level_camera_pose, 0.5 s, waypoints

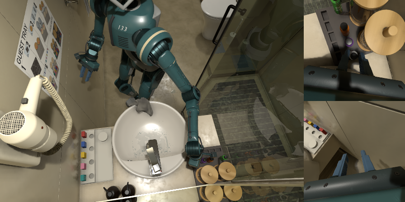R -370 930 579, -42 74 -53, -79 0 62, 35. L 288 1023 118, 35 92 -15, -37 -1 -93, 26. Base. Camera 1912, 3 91 42, 100 -3 0
R407732395458574447421500562035 L572756280535592485463499407026 B500500500

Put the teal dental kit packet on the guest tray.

R407733395 L555742295527592473432499427026
